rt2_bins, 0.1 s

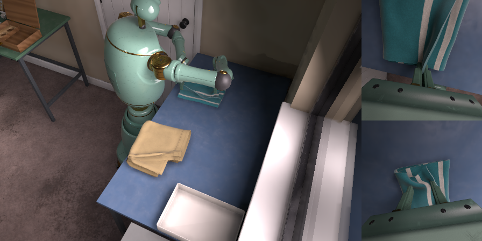R 428 -263 74, -1 0 -100, -76 -65 1, 44. L 265 -110 36, 0 -1 -100, -77 -64 1, 3. Base. Camera -404 -1280 1338, 31 55 -77, 87 -49 0

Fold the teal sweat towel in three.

0 130 127 128 128 128 128 152 128 128 128 128 128 128 255 128 128 128
